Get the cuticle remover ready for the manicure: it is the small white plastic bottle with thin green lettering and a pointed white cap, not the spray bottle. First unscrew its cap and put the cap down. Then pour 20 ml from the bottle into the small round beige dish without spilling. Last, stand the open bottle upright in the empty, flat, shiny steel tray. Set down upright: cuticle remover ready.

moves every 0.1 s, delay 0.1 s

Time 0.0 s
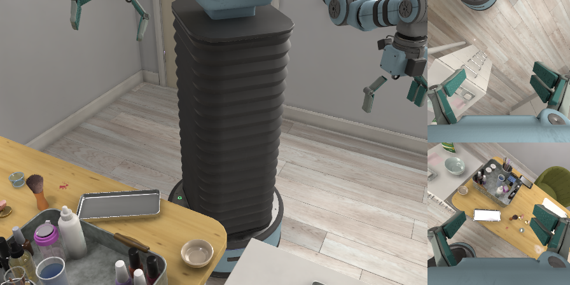C535 R446575456486573433404475492120e408515528 L605619458500600500595500530120e587579513

hold
R500499499499501499500
R498494492497504495500
R494485482493509488500
R487476472488515480500
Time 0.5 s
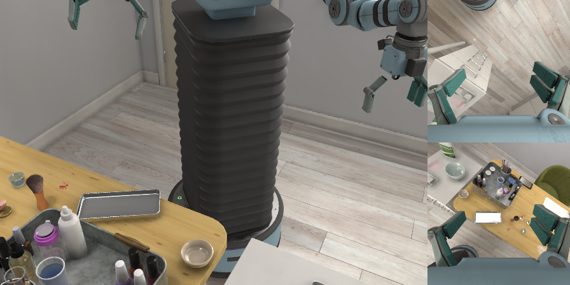C535 R446573453488572431402480497120e407516528 L605619458500600500595500530120e587579513

R478468463483522472500
R467463456480528465500
R455461453479532457500
R444468456479535451500
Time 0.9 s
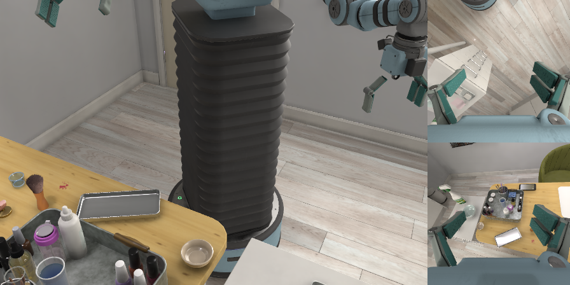C535 R434558436492559419410530531120e400528527 L605619458500600500595500530120e587579513

R433481457480539444500
R430502459483541441500
R435525460488541439500
R446546462492541438500
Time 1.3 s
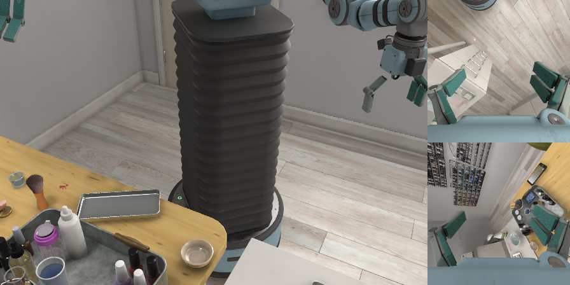C535 R406554417489547412492587548120e397554520 L604619458500600500595500530120e587579513

R462562464497542441500
R479568467502543447500
R502567472507540455500
R528562476512536462500
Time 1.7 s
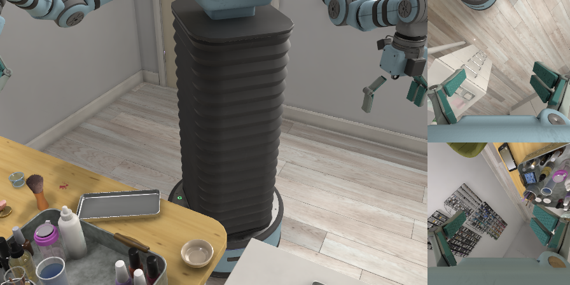C535 R392581402485560421583551523120e411574501 L604619457500600500595500530120e587579513

R549552481515531469500
R560538486515524477500
R561524492514518484500
R555513497512513489500
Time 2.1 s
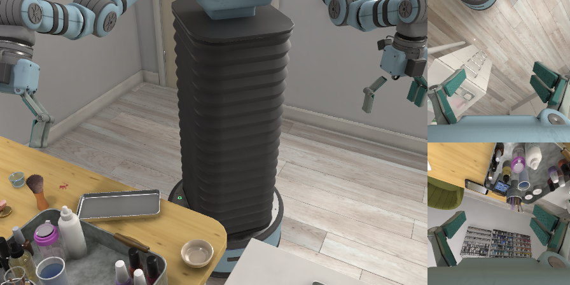C535 R413602394488581443599507490120e433574484 L605620457500600500595500530120e587579513

R544506500510509493500
R530503501507505496500
R516501501504502498500
hold
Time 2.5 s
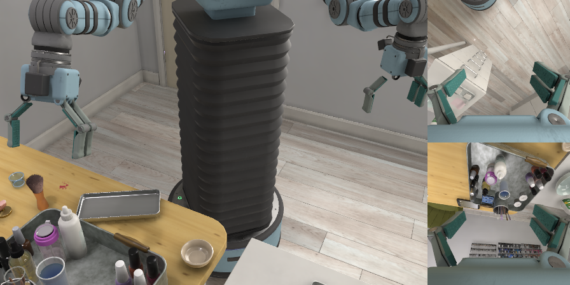C535 R430605394490589455598500478120e447567477 L605619458500600500595500530120e587579513

hold
hold
hold
R500500500 L501501501
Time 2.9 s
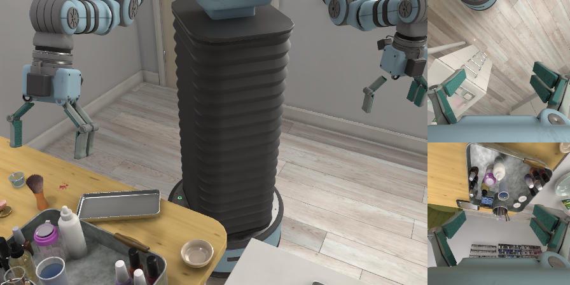C535 R430605394490589456598500478120e447566477 L605619458500600500595500530120e587579513

R500506500e500508500 L500506501e500507500
R500514500e500517500 L500514500e500514500
R500521500e500524500 L500522500e500521500
R500525500e500525501 L500525499e500524500
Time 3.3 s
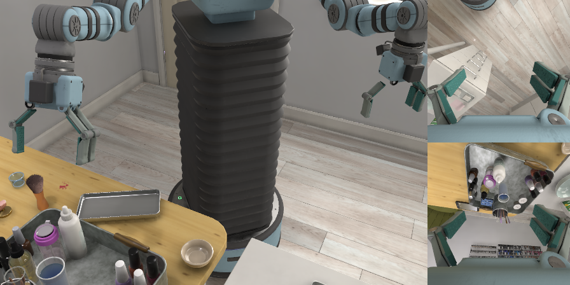C535 R430610394490589456598500478120e447569477 L605624458500600500595500530120e587582513

R500527500e500526501 L500526500e500525501
R500524500e500524500 L500524500e500523501
R500522501e500523500 L500522501e500522500
R500520501e500521500 L500520501e500521500
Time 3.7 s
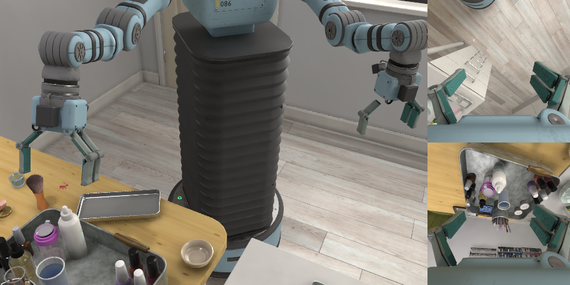C535 R430621394490589456598500478120e447580477 L605636458500600500595500530120e587593513

R500517500e500519500 L500517500e500519500
R500511500e500514499 L500511500e500514499
hold
hold
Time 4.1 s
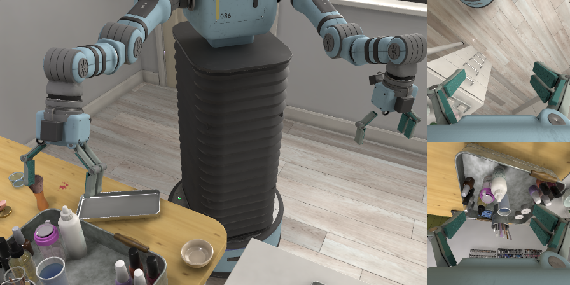C535 R430628394490589456598500478120e447589477 L605642458500600500595500530120e587601513

hold
hold
hold
R500502500500500500460
R500505500500500500460
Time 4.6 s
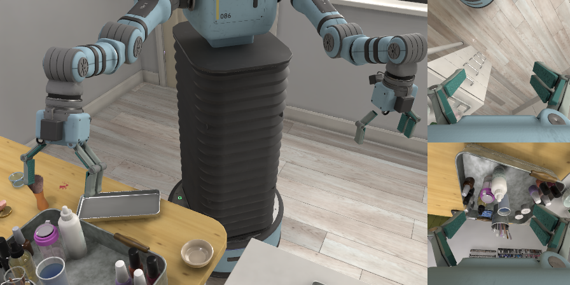C535 R430627394490589456598500478120e447588477 L605642458500600500595500530120e587601513

R500509500500500500460
R500512500500500500460
R500516500500500500460 L500500500
R500519500499500500475
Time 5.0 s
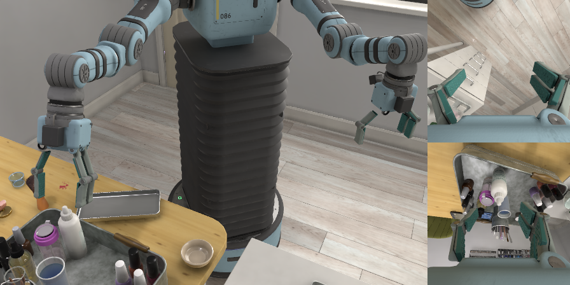C535 R430631394490589456598500478071e447590477 L605642458500600500595500530120e587601513

R500517500
R500514500
R500510500
R500506500
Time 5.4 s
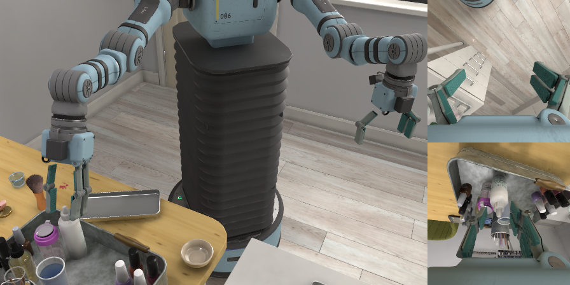C535 R430639394490589456598500478046e447594478 L605642458500600500595500530120e587601513

hold
hold
hold
R500500500500500500464
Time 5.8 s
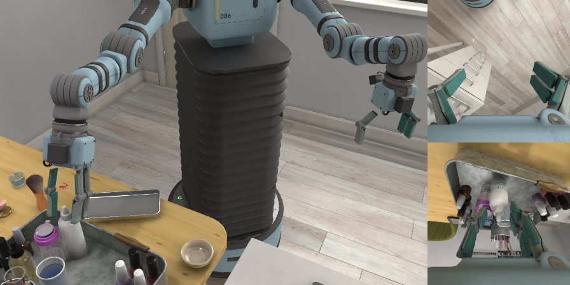C535 R430640394490589455598500478046e447595478 L605642458500600500595500530120e587601513

hold
hold
hold
hold
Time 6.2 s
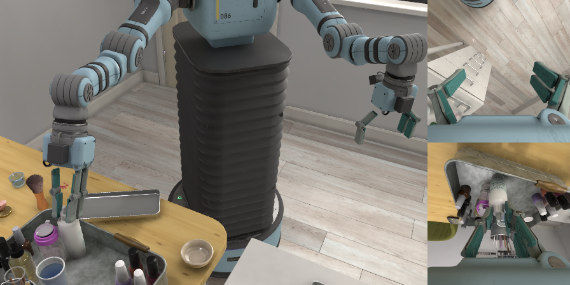C535 R430640394490589455598500478023e447594478 L605642458500600500595500530120e587601513

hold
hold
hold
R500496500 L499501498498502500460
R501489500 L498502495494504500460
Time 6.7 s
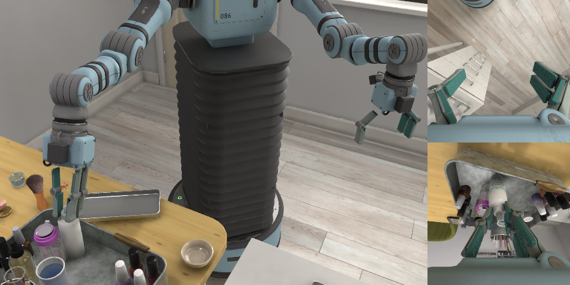C535 R430640394491589455598499478022e447594478 L605642458500600500595500530120e587601513

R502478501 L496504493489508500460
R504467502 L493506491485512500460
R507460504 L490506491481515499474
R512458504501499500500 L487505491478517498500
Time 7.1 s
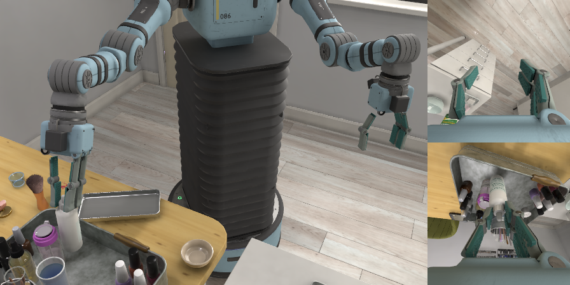C535 R431631394490589455598500478023e447593478 L603643454499599485598503518071e586610516

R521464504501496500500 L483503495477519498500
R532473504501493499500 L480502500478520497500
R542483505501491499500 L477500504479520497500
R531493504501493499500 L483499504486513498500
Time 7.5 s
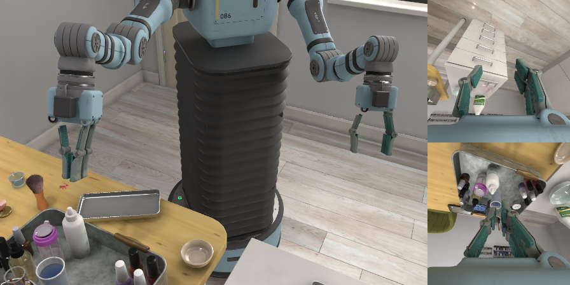C535 R440616396493589455599500484010e451589476 L596644452495589454599500489066e583627527

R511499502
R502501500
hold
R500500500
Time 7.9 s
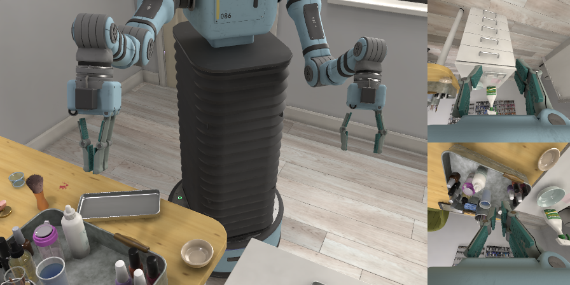C535 R448614397496589455599500489010e454590476 L591644453491582444598495479066e582633532

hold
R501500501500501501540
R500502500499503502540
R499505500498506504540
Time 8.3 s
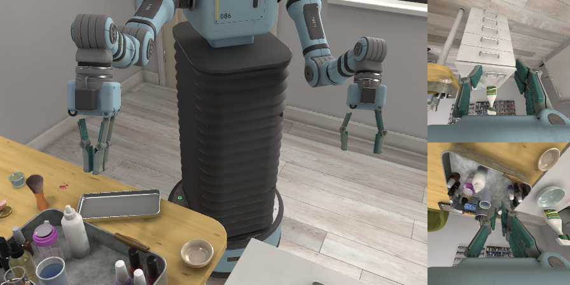C535 R448614397495589455599500489011e454590476 L591644453491582444598496478066e582632532

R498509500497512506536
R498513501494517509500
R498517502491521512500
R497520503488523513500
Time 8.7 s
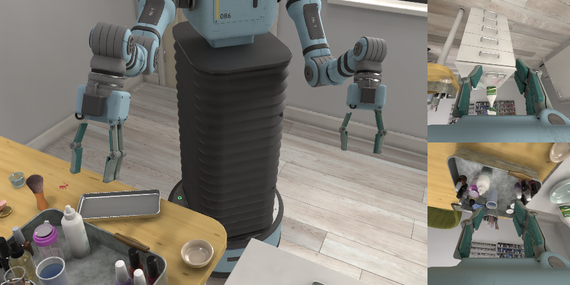C535 R447618397480586453596507472059e458597477 L591644453491582444598496479066e582632532

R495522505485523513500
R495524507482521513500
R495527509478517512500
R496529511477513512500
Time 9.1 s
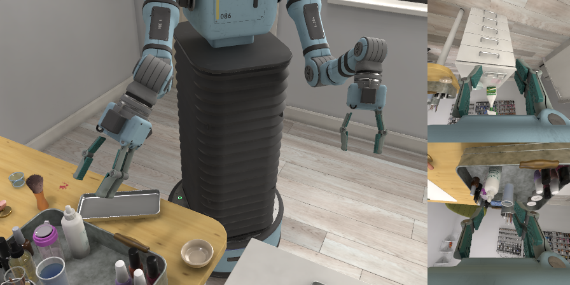C535 R445627399448568448579513440059e466613483 L591644453491582444598496479066e582632532

R497528511479508511500
R498525510483505509500
R500520508487502506500
R500512505492500504500
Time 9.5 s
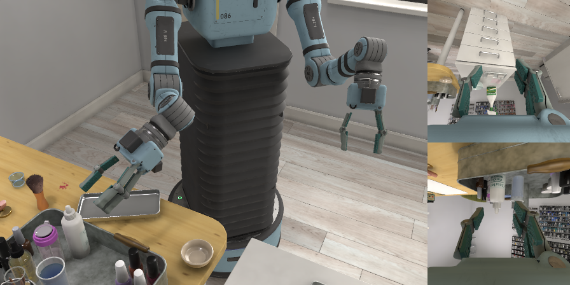C535 R443639403432541439568503427059e469630495 L591644453491582444598496478066e582632532

R500506502
hold
hold
R498502499
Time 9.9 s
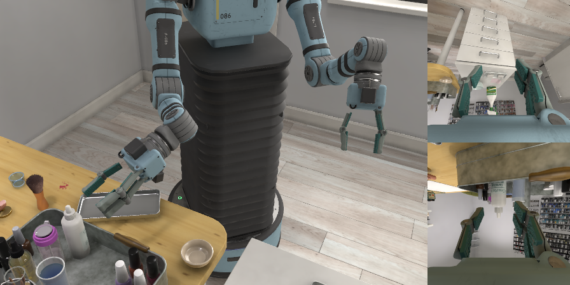C535 R443642404431534436568500426059e469633499 L591644453491582444598496479066e582632532

R495505496
R491509492
R487514489
R484516486
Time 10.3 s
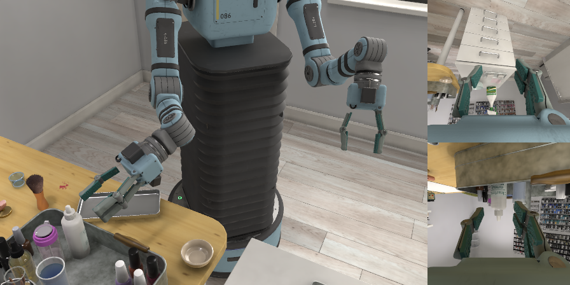C535 R441645402431534437567500426059e468632497 L591644453491582444598496479066e582632532

R484516485
R485513487
R488509489
R492506492
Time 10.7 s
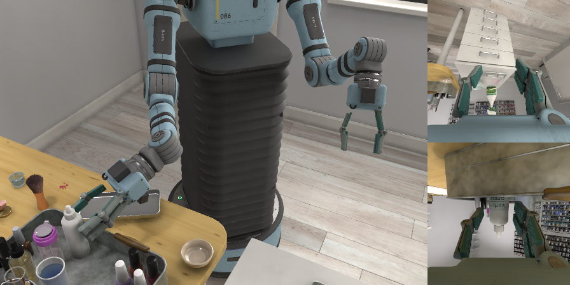C535 R434651396430534437567500426059e466627492 L591644453491582444598496479066e582632532

R495504495
hold
hold
hold
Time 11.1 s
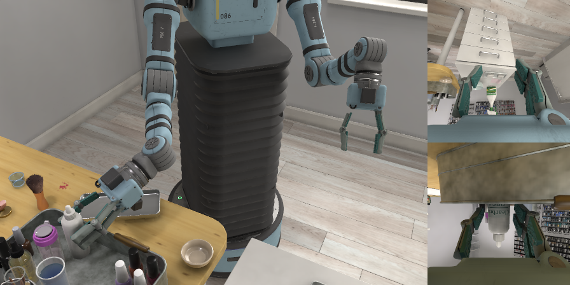C535 R432653394431534437567500426060e465624489 L591644453491582444598496479066e582632532

R499500500500500500466
hold
hold
hold
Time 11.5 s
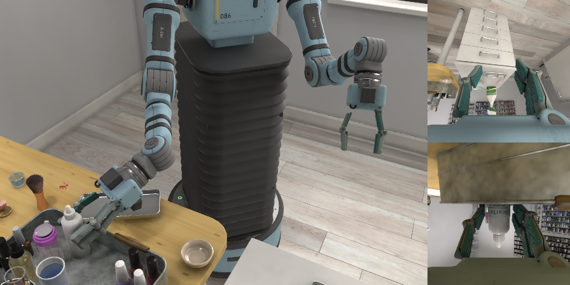C535 R431653394431534437568500426049e465623489 L591644453491582444598496479066e582632532

hold
hold
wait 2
R501495501 L496500498499502501500
R502488501 L490500495498506501500
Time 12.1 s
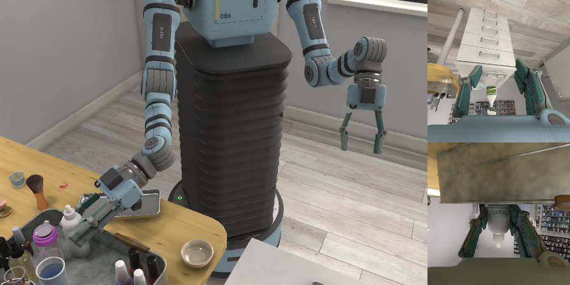C535 R431653394431534437568500426037e465623489 L591644453491582444598496478066e582632532

R502479501 L482499491495511503500
R503469502 L473499487493515505500
R504462502500500500500 L465499484491518507500
R506459502501499500500 L458497482488521509500
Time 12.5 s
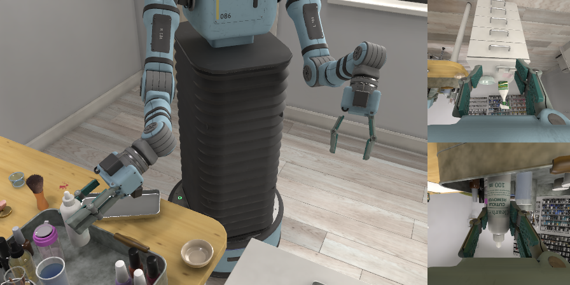C535 R433642394431535436568500427037e464625491 L581644448476577441592499461066e581632531

R509463501503495499500 L455496482485521511500
R513470500506491498500 L454494482484520513500
R518481498508486497500 L455493484483517514500
R524489497510482497500 L456493485482513515500
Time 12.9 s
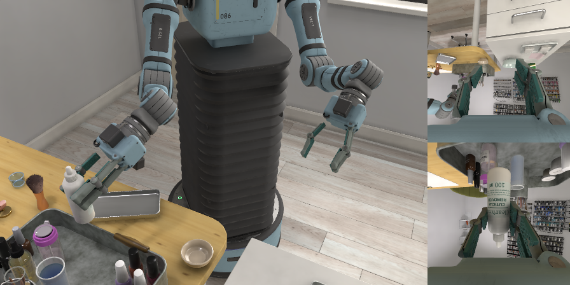C535 R438628395440542432575503434037e463624490 L562643439446558439576501434066e578631529

R529494497511478497500 L462495486484510515500
R532497498511476497500 L469496488487507514500
R535500499509475498500 L479497492490503510500
R537502501508475499500 L488498495494501506500
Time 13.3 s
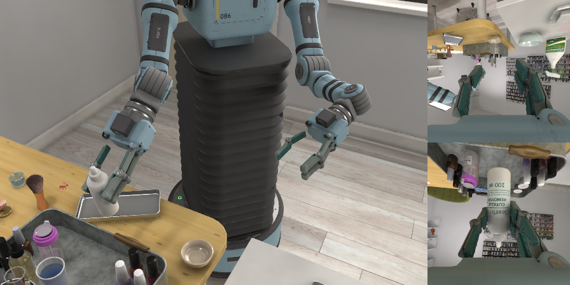C535 R451626394465555424593508463037e461623489 L546641433428531438565500424066e574630527

R539503503507474499500 L494499498497500504500
R539504504506474499500
R540504505505474499500
R542504507504473499500
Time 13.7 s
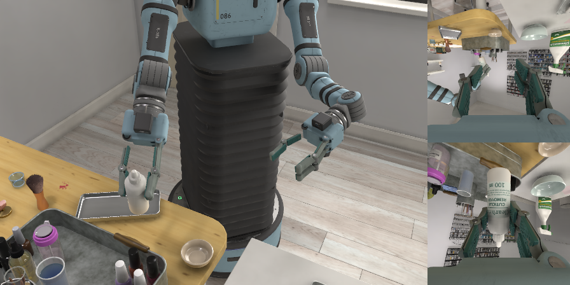C535 R468628396494563422599510501037e460624490 L544641432427525437565500424066e573630527

R542504509502473499500
R542505511501474498500
R543505513501474497500
R544504515500473496500
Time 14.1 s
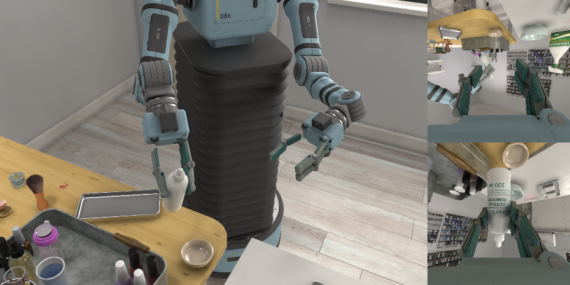C535 R486630400524565428592509538037e460625491 L544641432427526437565500424066e573630527

R545504517499473495500
R545503518498473494500
R544502520497474492500
R543501522496475490500
